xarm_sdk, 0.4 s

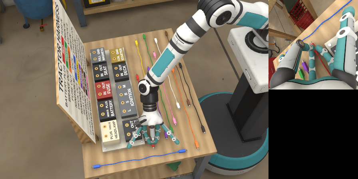R 621 288 23, 8 70 -71, -8 -71 -70, 5, tips 0 -4 138, 103 -34 138, 12 7 142, -12 7 143, -103 -34 138. Base. Camera 731 747 1171, -6 -55 -84, -98 18 -5
arm.set_servo_cartesian([621.2, 288.2, 22.8, -135.4, 0.0, -6.4])
arm.set_gripper_position(26)
arm.move_thumb(0.0, -4.1, 137.8)
arm.move_index(103.2, -33.5, 137.6)
arm.move_middle(11.6, 6.9, 142.4)
arm.move_ring(-11.8, 6.7, 142.5)
arm.move_little(-103.2, -33.5, 137.6)
base.move(0.0, 0.0, 0.0)

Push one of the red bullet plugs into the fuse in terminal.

arm.set_servo_cartesian([621.4, 288.4, 22.5, -135.4, -0.1, -6.4])
arm.set_gripper_position(122)
arm.move_thumb(0.0, -19.3, 146.9)
arm.move_index(109.5, -35.6, 132.6)
arm.move_middle(12.7, 17.0, 147.2)
arm.move_ring(-13.1, 16.2, 147.6)
arm.move_little(-109.5, -35.6, 132.6)
base.move(0.0, -0.2, 0.0)
